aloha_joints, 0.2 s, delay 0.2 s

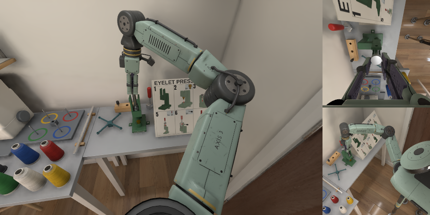R joints 37 108 -71 88 113 -102 -39, 729 119 269, 0 14 -99, -99 -12 -1, 27. Torso joints 606. Base. Camera 240 -1 583, 75 -1 -66, -1 -100 0
[0.648, 1.884, -1.239, 1.529, 1.969, -1.786, -0.680, 0.23, 0.606, 0.000, 0.000, 0.000]

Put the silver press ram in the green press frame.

[0.693, 1.836, -1.247, 1.639, 1.915, -1.720, -0.647, 0.20, 0.606, 0.000, 0.000, 0.000]
